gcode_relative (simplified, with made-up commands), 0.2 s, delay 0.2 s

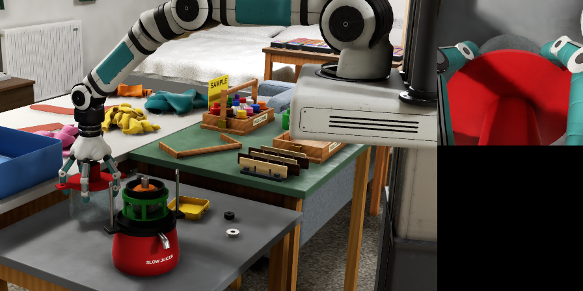R 702 -226 72, -1 0 -100, -69 73 1, 114, tips 0 -66 146, 62 -20 146, 38 52 146, -38 52 146, -62 -20 146. Base. Camera 100 1291 712, 16 -94 -31, -98 -18 3

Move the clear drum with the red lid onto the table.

G91 G1 X0.0 Y0.0 Z0.0 A0.0 B0.0 C0.0 S118.0
M100 (thumb) 0.0 -5.5 -0.1
M100 (index) 5.9 -1.8 -0.5
M100 (middle) 4.2 5.6 -1.1
M100 (ring) -4.6 5.6 -0.1
M100 (little) -7.0 -2.1 -0.1
